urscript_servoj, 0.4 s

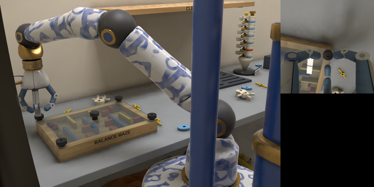R joints -53 40 -29 65 19 79 43, 505 338 70, -1 1 -100, 96 -29 -1, 37, tips 0 -27 132, 23 12 132, -22 14 132. Torso joints 374. Base. Camera -456 540 433, 81 -50 -32, -53 -84 -3
servoj([-0.9213, 0.7033, -0.5055, 1.1387, 0.3353, 1.3774, 0.7523])
rq_move(189)
set_thumb([0.000, -0.027, 0.132])
set_index([0.023, 0.012, 0.132])
set_middle([-0.022, 0.014, 0.132])
set_torso([0.374])
set_base([0.000, 0.000, 0.0000])

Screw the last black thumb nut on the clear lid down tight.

servoj([-0.9658, 0.6108, -0.5133, 1.1271, 0.2967, 1.4750, 0.8000])
rq_move(180)
set_thumb([0.000, -0.028, 0.132])
set_index([0.025, 0.015, 0.132])
set_middle([-0.025, 0.015, 0.132])
